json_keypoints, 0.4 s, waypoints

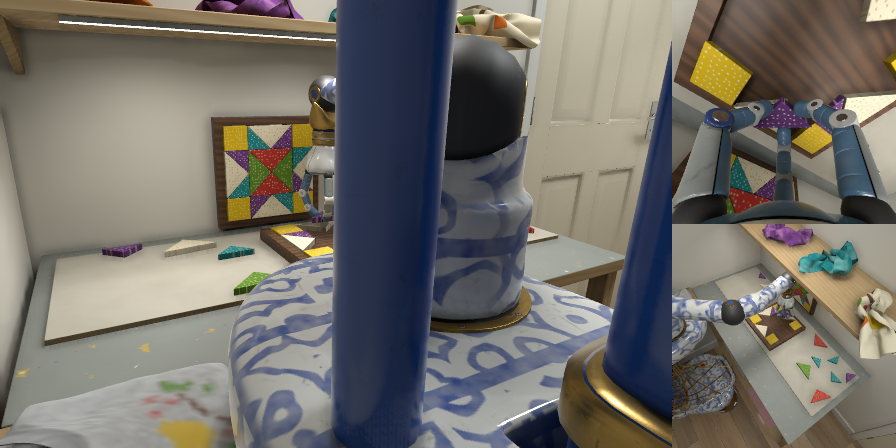R 620 -161 71, 0 1 -100, -20 98 1, 29, tips 0 -24 147, 18 11 146, -19 11 146. Base. Camera -238 275 339, 84 -45 -29, -47 -88 2
{"arm": {"points": [620.6, -161.5, 191.5, 625.4, -184.5, 71.3, 615.4, -136.6, 71.7], "thumb": [0.0, -23.7, 146.6], "index": [18.3, 11.0, 146.4], "middle": [-19.3, 11.2, 146.3]}, "base": [0.0, 0.0, 0.000]}

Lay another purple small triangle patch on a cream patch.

{"arm": {"points": [627.1, -197.9, 186.7, 632.4, -214.4, 66.8, 622.7, -181.8, 66.7], "thumb": [0.0, -19.9, 145.1], "index": [14.4, 9.6, 145.3], "middle": [-14.9, 8.4, 144.5]}}
